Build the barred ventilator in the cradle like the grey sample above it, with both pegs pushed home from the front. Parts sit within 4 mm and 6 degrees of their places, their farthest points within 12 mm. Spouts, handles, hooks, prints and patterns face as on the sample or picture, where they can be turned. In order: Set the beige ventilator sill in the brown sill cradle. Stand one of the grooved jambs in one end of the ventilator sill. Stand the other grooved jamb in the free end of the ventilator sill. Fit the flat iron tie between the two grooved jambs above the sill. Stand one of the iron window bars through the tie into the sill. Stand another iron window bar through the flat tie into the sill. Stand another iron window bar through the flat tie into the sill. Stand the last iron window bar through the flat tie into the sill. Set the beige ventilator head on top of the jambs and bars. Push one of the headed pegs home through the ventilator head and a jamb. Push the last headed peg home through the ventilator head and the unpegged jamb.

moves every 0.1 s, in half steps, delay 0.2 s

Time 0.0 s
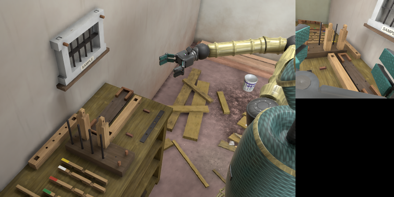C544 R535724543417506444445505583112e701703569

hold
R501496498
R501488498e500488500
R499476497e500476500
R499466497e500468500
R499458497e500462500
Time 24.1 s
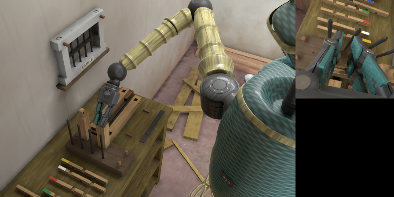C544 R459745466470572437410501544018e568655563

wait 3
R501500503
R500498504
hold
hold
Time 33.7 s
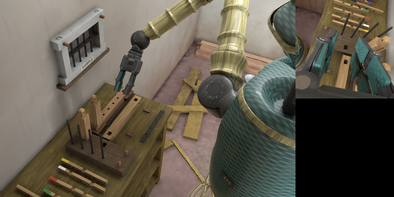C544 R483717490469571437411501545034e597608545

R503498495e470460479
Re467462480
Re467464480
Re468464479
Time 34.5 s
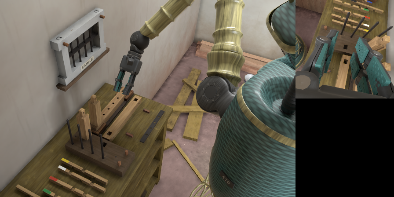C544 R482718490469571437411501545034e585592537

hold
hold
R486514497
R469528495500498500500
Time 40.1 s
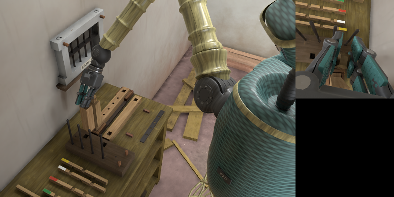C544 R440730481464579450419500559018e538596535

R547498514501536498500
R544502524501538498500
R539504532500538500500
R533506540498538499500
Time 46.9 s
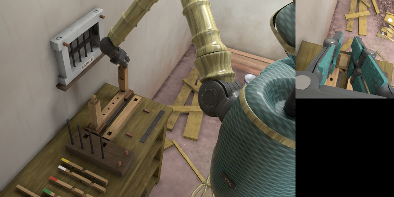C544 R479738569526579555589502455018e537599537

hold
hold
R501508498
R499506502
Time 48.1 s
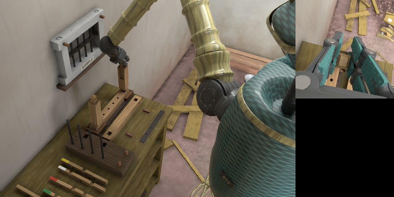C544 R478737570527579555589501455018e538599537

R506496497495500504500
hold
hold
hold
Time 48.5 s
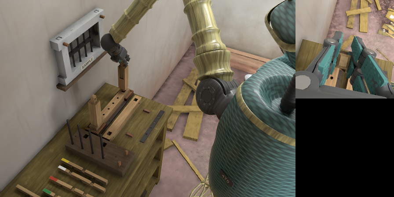C544 R479737571525582552589501455018e542597537

R505500491
R506506489501498498500
R505508491
R504508493
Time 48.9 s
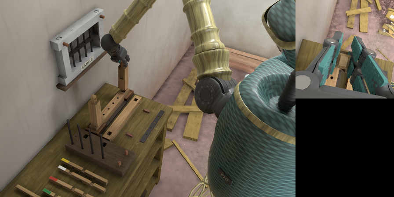C544 R479737570525582552589501455018e543596537

R503510495e478518507
R503512495
R502514496
hold
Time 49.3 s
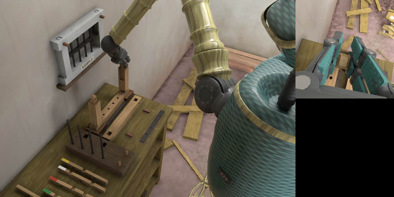C544 R479739570525581553590501456018e542596536

hold
hold
R496504507
R495498509496500495500
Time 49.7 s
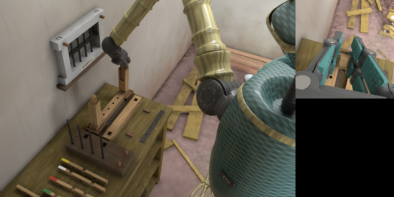C544 R480739569524581553590503456018e540598537

hold
R502500501
R505504496
R506510494
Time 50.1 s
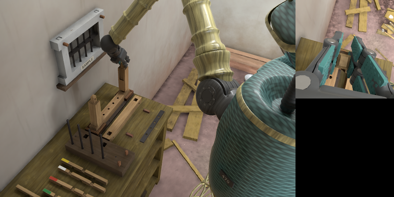C544 R479739570526582551590499456018e540598538

R505514496
R502516496
R501514498
hold
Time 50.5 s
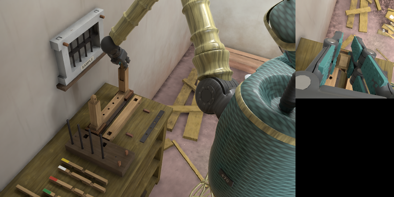C544 R479740570525582552590500456018e540598538

hold
hold
R500520504
R500526504e482514504
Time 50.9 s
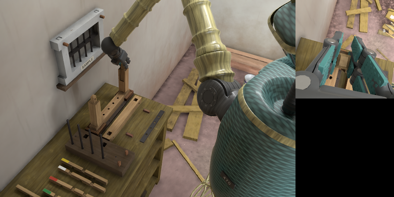C544 R479740570525582552590501456018e539600538

R501528503e480514503
R501526503
R501520503
hold
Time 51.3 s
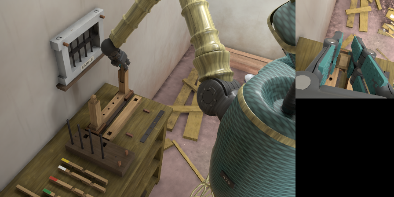C544 R479744570526582552590500456018e537602539

hold
R500510500
R502504496500500500516
R501502498
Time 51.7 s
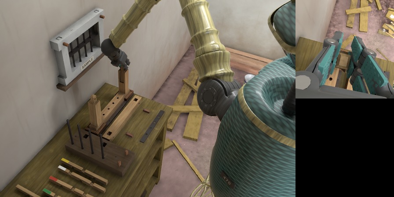C544 R479744570526582552590500456018e537602539

R501502498
hold
hold
hold
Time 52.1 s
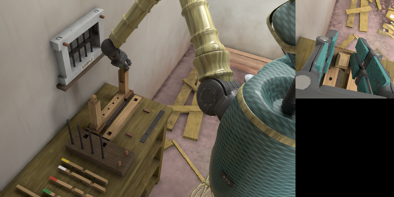C544 R479744570526582552590500456034e538602539

R495486488
R490470476e507482490
R487454466e509474487
R486446454499500502497e516474486
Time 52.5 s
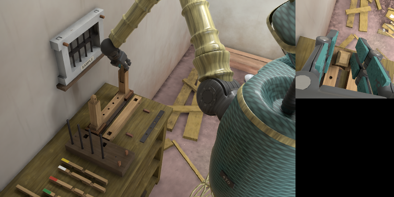C544 R478742569526582552590500456034e538601539

R485442435490502506500e535476494
R488444416478502511500e552482501
R490448404472500514500e560490507
R495458395469500515500e560504516
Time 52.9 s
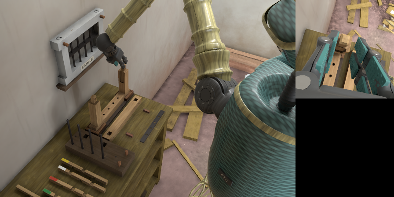C544 R474731558524585547589500455031e543595536

R495468391469502515500e554516522
R495474391468502517500e548526525
R495480391466500516500e543534530
R497484396467500514500e538538531
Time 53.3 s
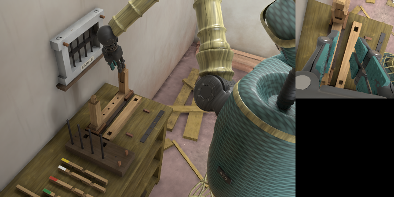C544 R473723537513595527589500455031e558592537

R494488406470502513500e530540529
R492492418473502513500e523536526
R490496442480500507500
R492502468489500503500
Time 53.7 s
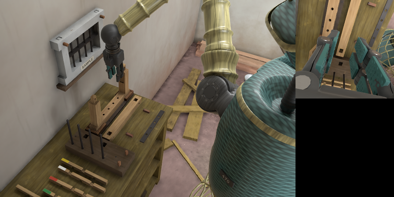C544 R473718515503600507589501454031e567597541

R493506487
hold
hold
hold
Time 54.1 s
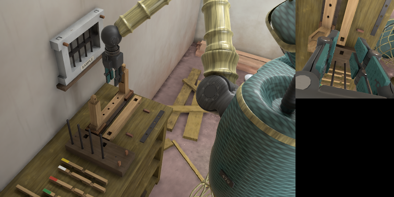C544 R471719509500600500589500454031e569600543

hold
hold
B499500498
B496500489
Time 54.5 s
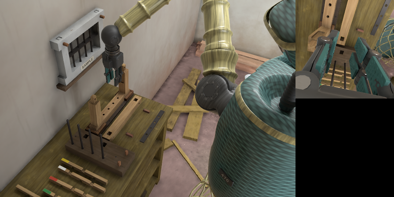C544 R471718508500600500589500454031e569599543

B492500477
R502502508 B487500464
B483501452
R504500505 B480501442
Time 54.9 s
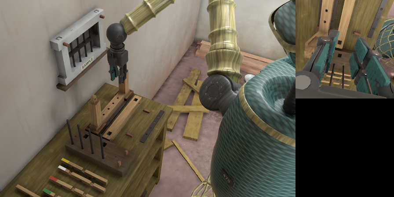C544 R478718515500600500587500451031e575600546

B477501435
B474502428
R506494492 B472502423
B471502421
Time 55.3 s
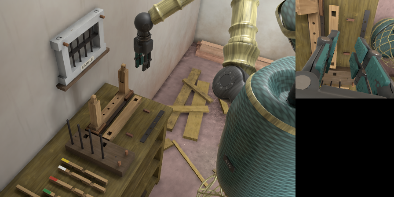C544 R509719543500600499577499436031e607600554

B471502421
B472502422
B473502427
B475502433
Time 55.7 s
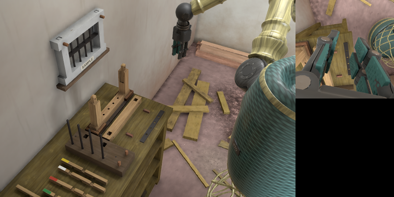C544 R558719569500600499560499420031e655599556

B478502441
B482501451
R492498489 B485501462
R490500493 B490501473
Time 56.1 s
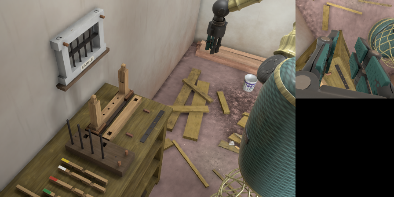C544 R602718581500600499544500410031e697598548

R493502496 B495501486
R491502500
hold
hold
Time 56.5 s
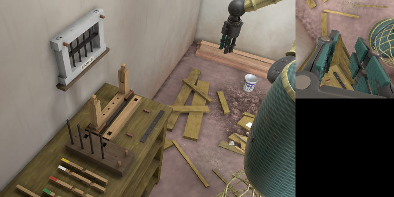C544 R617717582500600500537500407031e714598543

hold
R506508514
hold
hold
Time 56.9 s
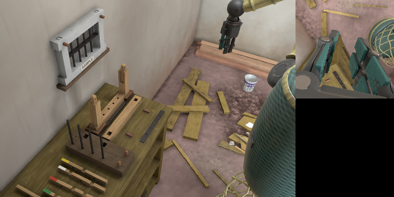C544 R615717581500600500538500407031e713600545

hold
hold
hold
R498496490 B500500500
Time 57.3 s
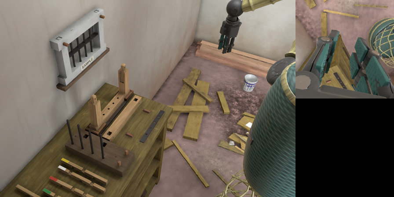C544 R616719584500600499538499407031e713600546

hold
hold
hold
hold
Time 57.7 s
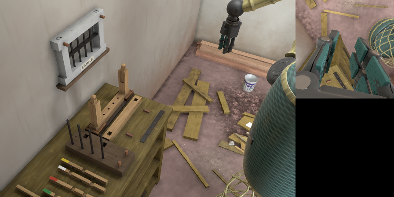C544 R615718583500600500538500407031e713599545

hold
hold
hold
R501502503
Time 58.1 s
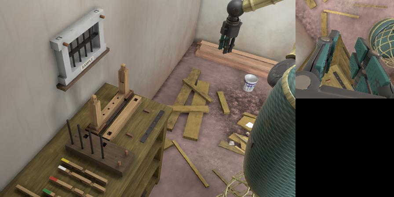C544 R615718582500600500538500407031e712600546

R500500500
R499500497
R500500500
R500500500
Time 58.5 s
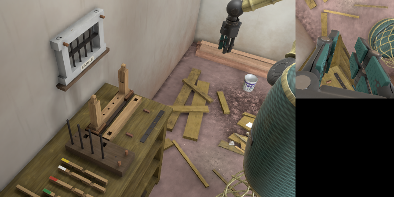C544 R616719584500600499538500407031e712600546

hold
hold
hold
hold
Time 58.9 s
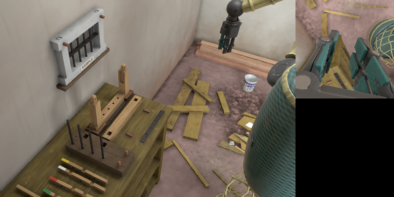C544 R616719584500600500538500407031e712601547

hold
hold
hold
hold
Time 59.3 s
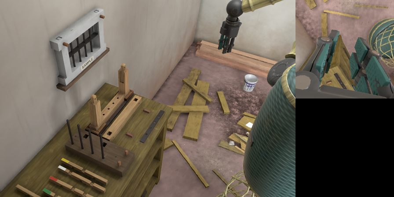C544 R616720585500600499538500407031e712601547

hold
hold
hold
hold
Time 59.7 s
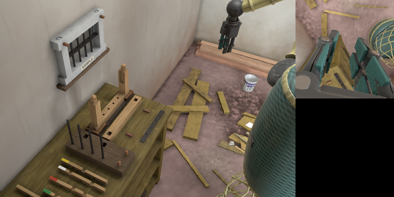C544 R616719584500600500538500407031e712601547

hold
R499496493
R498494490
hold
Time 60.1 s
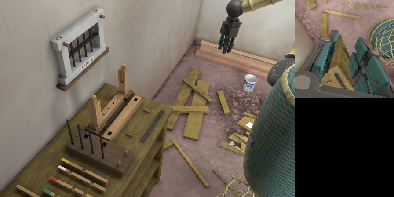C544 R616719585500600500538500407031e712601547

hold
R500500500
hold
R490506493500496500500
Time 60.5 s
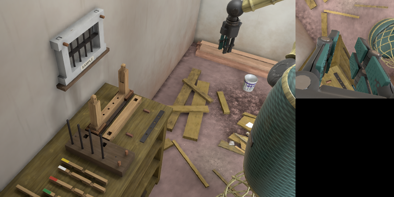C544 R616719584500600500538500407031e712601547

R475516480500492500500
R464524474500482500500
R463526476500472500500e474518531
R464524478500464500500e477520531
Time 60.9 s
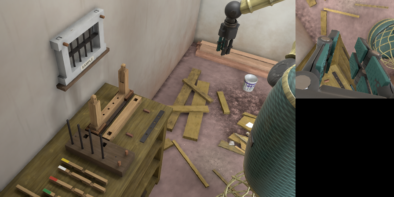C544 R612721581500600500542500409031e711602549

R467520478500462500500e479524530
R469520477500462500500e482526529
R469520477500460500500e482524529
R468522479499460502500e480526528
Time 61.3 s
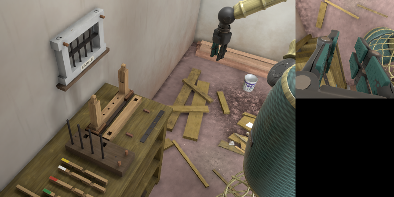C544 R605726577500600500564499423031e706607555

R468522479499462502500e480526528
R470520479500462500500e479526527
R471520478500462500500e476526528
R469522477500462500500e476528528
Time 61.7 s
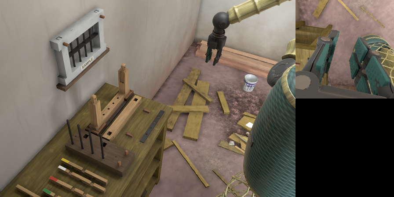C544 R598731572500600499584500445031e702612562

R469522477502462501500e474528527
R469522477500462500500e474530527
R469520477500462500500e474530527
R469520477500462500500e477530526
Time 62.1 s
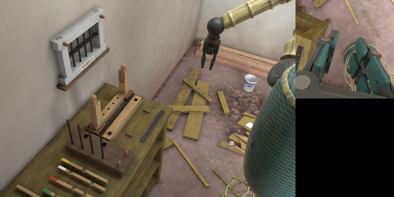C544 R592736567500600500596500472031e696618568

R469520477500460500500e472532526
R471520478500462500500e473532524
R471522478499462502500e474532523
R469522477499462502500e474532523
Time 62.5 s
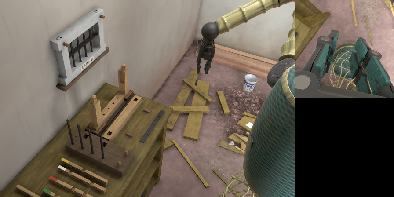C544 R585741563501600500600499501031e690625574

R471520478500462500500e470534522
R471520478500462500500e473536522
R471522478500460500500e471536521
R472522476500460500500
